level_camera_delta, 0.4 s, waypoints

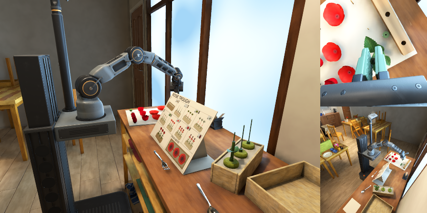R 127 312 1379, 8 86 50, 99 -1 -14, 9. Base. Camera 500, 0 28 96, 100 0 0

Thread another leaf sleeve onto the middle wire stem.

R513437418500516501491 B500500500
